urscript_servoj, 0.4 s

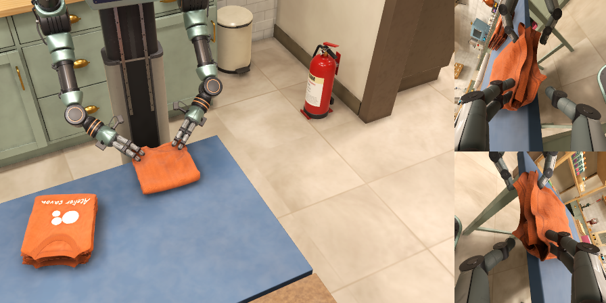R joints -36 -1 83 94 -43 -97, 252 -72 -2, 58 68 -45, 62 0 79, 49, tips 0 -33 145, 12 32 147, -12 33 146. L joints -37 -2 84 94 -43 -98, 242 63 -1, 58 -68 -45, -61 0 -79, 48, tips 0 33 146, 12 -32 146, -12 -33 146. Torso joints 869. Base. Camera 1493 -191 1162, -69 24 -68, 32 95 1
servoj([-0.6262, -0.0168, 1.4512, 1.6386, -0.7497, -1.6918]) # right
rq_move(157) # right
set_thumb([0.000, -0.033, 0.145]) # right
set_index([0.012, 0.032, 0.147]) # right
set_middle([-0.012, 0.033, 0.146]) # right
servoj([-0.6491, -0.0400, 1.4582, 1.6333, -0.7502, -1.7170]) # left
rq_move(157) # left
set_thumb([0.000, 0.033, 0.146]) # left
set_index([0.012, -0.032, 0.146]) # left
set_middle([-0.012, -0.033, 0.146]) # left
set_torso([0.869])
set_base([0.000, 0.000, 0.0000])

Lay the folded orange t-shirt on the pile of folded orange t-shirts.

servoj([-0.6444, -0.0181, 1.4560, 1.6504, -0.7508, -1.7103]) # right
set_index([0.012, 0.032, 0.146]) # right
set_middle([-0.012, 0.031, 0.146]) # right
servoj([-0.6773, -0.0413, 1.4648, 1.6541, -0.7527, -1.7475]) # left
rq_move(159) # left
set_thumb([0.000, 0.034, 0.146]) # left
set_middle([-0.012, -0.031, 0.146]) # left
set_base([0.000, 0.000, -0.0002])
